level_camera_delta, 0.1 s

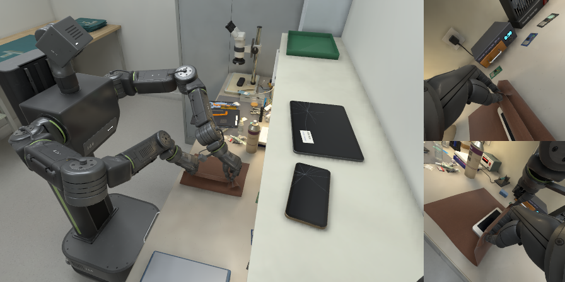R -73 710 710, 2 99 17, 100 -2 -3, 0, tips 14 31 105, 14 43 105, 5 38 53, -8 36 47, -18 35 43. L 78 708 671, 0 100 0, -95 0 32, 0, tips 13 -31 105, 15 -43 106, 5 -37 53, -8 -36 47, -18 -35 43. Base. Camera 1525, 1 62 78, 100 -1 0

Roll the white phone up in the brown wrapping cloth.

R507529527501500500501t500517494i503483492m500500500r499500499l501499501 L508529528500500500500t501480492i501518492m500500500r500501500l501501501 B500500500
